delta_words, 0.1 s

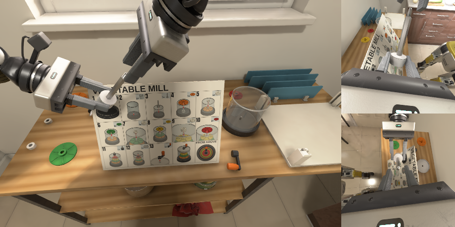R -76 165 267, -63 77 13, -17 -30 94, 34. L -156 258 283, 87 49 7, -1 15 -99, 39. Base. Head -3 48. Camera 1350, 0 74 67, 100 0 0

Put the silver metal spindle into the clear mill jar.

R left 14 down 17 away 2 tipaway 0 L right 0 close 10 B500500500 E501500
